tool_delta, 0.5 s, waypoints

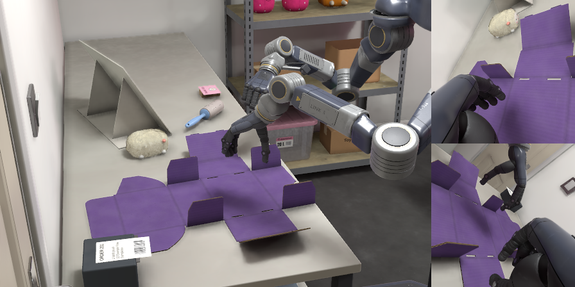R 101 654 1625, -28 93 -24, -30 -32 -90, 10, tips 15 29 124, 16 64 124, 6 43 74, -10 40 66, -21 39 59. L 67 665 1394, 0 100 1, 84 1 -55, 79, tips 15 0 124, 21 -94 125, 4 -94 125, -12 -95 121, -28 -95 107. Base. Camera 792, -1 41 91, 100 3 0

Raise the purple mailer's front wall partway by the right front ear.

R556502488496493457503t500498501i499503501m500500500r500500500l500500500 L500488590499499504501t500500500i500500500m500500500r500500500l500500500 B500500500
